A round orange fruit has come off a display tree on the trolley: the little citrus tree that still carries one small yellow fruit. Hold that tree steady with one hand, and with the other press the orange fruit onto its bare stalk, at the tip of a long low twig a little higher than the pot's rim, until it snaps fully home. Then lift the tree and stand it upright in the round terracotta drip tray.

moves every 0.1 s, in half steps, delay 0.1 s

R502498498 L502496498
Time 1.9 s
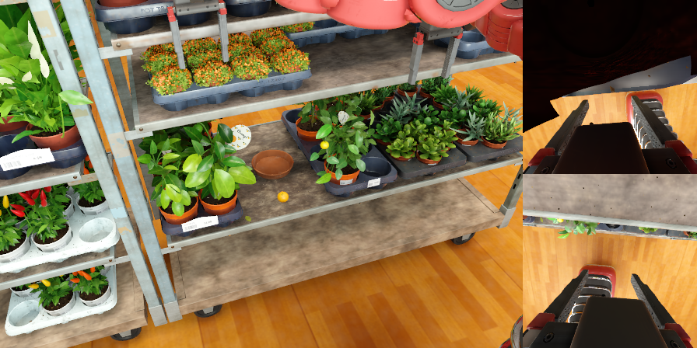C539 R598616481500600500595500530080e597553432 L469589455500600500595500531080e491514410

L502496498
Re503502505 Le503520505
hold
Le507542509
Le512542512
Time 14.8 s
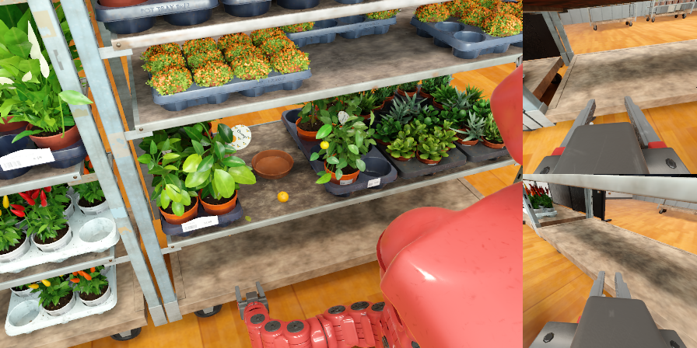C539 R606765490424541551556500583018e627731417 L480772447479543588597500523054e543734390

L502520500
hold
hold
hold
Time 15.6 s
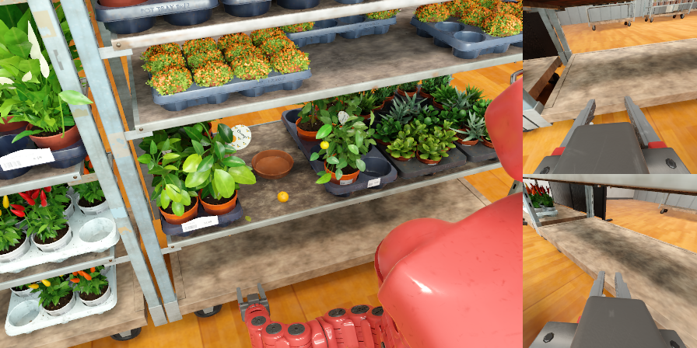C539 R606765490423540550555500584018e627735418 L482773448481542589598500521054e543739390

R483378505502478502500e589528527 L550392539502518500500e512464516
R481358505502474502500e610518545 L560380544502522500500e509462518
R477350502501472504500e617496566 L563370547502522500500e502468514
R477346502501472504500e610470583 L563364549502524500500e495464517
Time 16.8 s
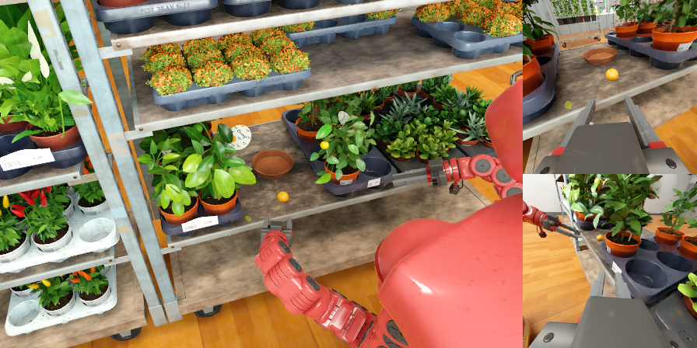C539 R593705496409536519520499598018e662719451 L507721474506538592600501493054e537727397

R419446570510494504500 L517472558e487512506
R436462558508496503500 L509484534e493508503
R457476537
hold
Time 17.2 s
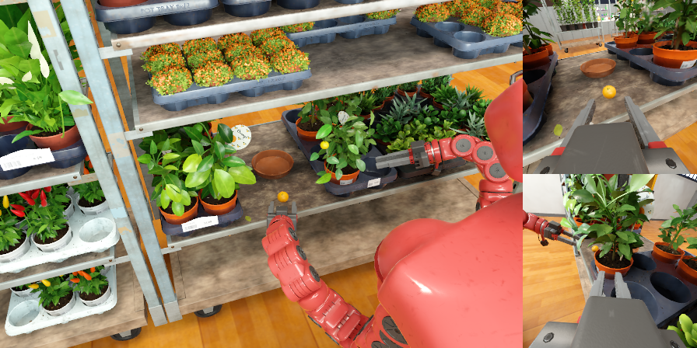C539 R581697507407534515515496599018e658708462 L510717483505535594600500495054e534729399

L500498500
hold
hold
hold
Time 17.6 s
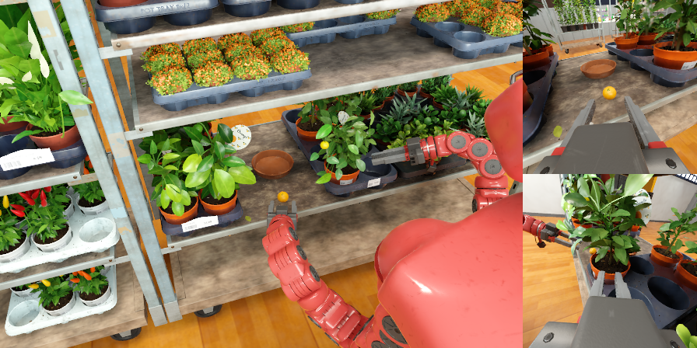C539 R579696508407534516515495599018e656706464 L510717483504534594600500495054e534729399

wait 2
R490502500 L501502508504500499500
R477506502 L501506518510500500500
R459512505502500498500 L503516533516500499500
R444516509 L500522547522498500500
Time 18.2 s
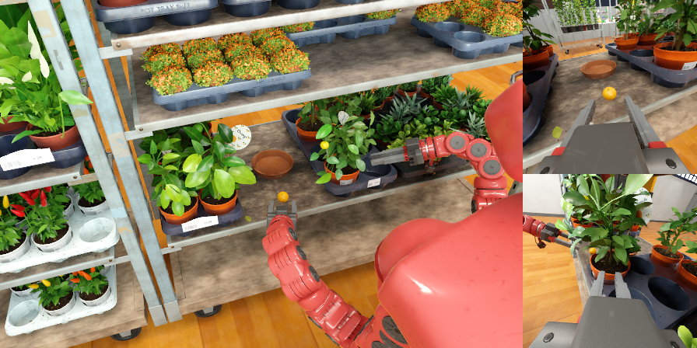C539 R578697509407534516515495599018e655707464 L510718484505533594600500495054e535730399

R434518509 L501526555526498500500
R431520511 L501526557529498499500
R431522511 L501524553525498498500
R436522510 L500520549520496499500
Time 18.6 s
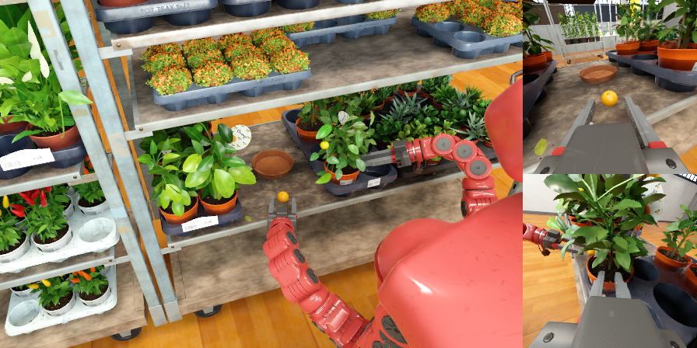C539 R569700510407534516515494599018e648708465 L510721492505521598600500495054e537735399

R442520507 L501516541514496500500
R450516506 L500512535510498500500
R463512506 L500506526
R473506504
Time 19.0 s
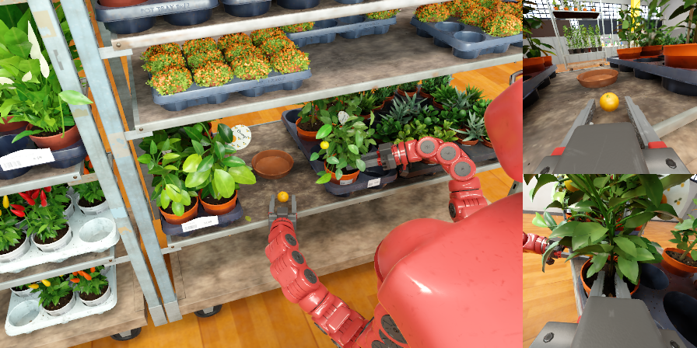C539 R560703512407535516515495599018e640709465 L510725500504512599600500496054e539738400

R486504502 L501498508
L499498504502500500500
hold
R500500500500500500482 L500498500
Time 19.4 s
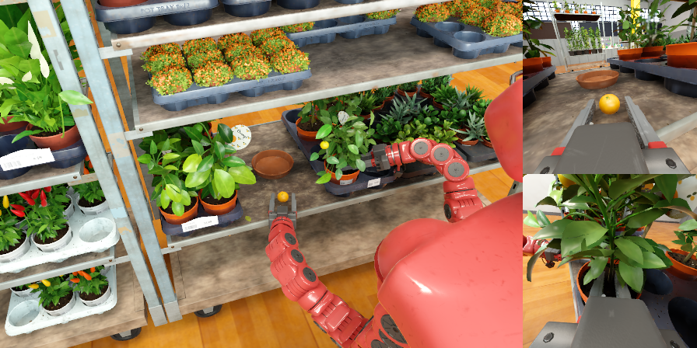C539 R556704512407534516515494599018e637709465 L510725502504511599600500496054e539739401

hold
hold
R500500498
hold
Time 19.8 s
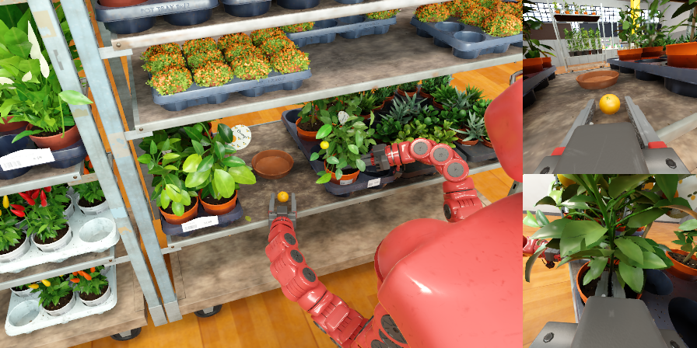C539 R556704512407534516515494599006e637709465 L510725502504510599600500496054e538739401

hold
L500498500500500500496
hold
hold
L500498498500500500496
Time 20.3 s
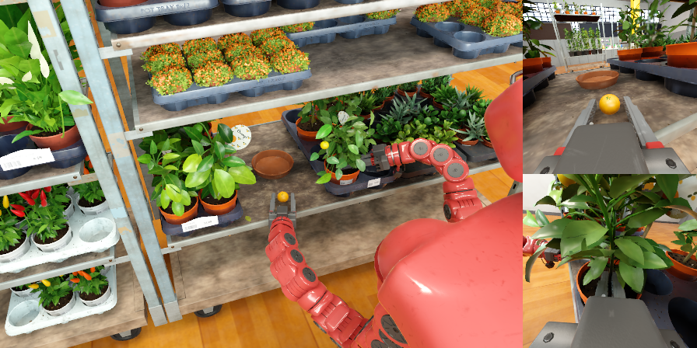C539 R556704512407534516515494599005e637709465 L510725502504510599600500496050e538739401

hold
L500498498500500500496
hold
L500498500500500500496
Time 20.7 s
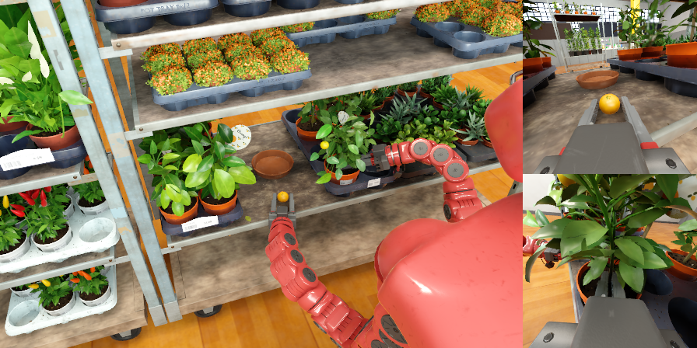C539 R556704512407534516515494599005e637709465 L510725502504510599600500496042e538739401

hold
L500498500500500500496
hold
L500498500500500500496
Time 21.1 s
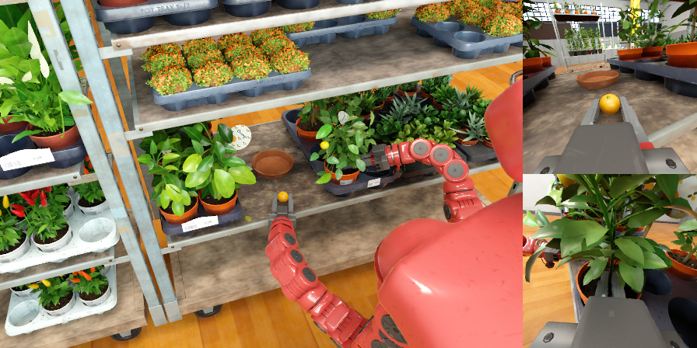C539 R556704512407534516515494599005e637709465 L510725502504510599600500496035e538739401

hold
L500498498500500500496
L500494498
L501486494500500500506
L504474488
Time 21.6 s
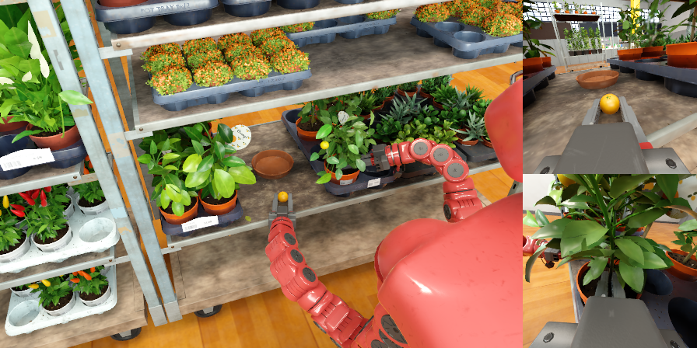C539 R556704512407534516515494599005e637709465 L510725502504510599600500496034e538739401

L507460481498502502500
L522452475495508503500
L541450470489518506500
L564454468483526507500
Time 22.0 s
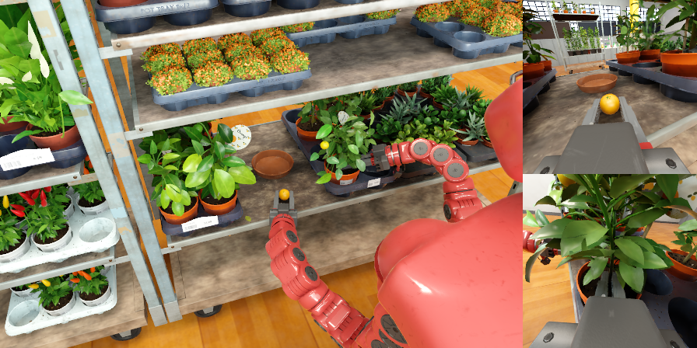C539 R556704512407534516515494599005e637709465 L512720499506512599600501494033e539737401

L581460465478534509500
L592462461474538510500
L596466459472540510500e470448523
L596466457472540512500e456446521
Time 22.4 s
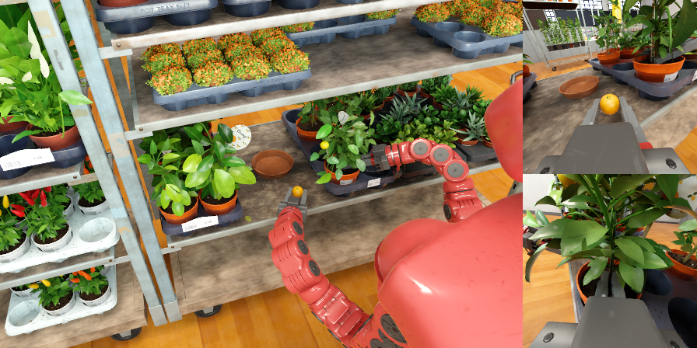C539 R556704512407534516515494599005e637709465 L524713494520523595598504478034e537731403

L594470457472540512500e444446519
L583474463474536510500e444450519
L566478468478528509500e454456519
L544486477485520506500e467470515
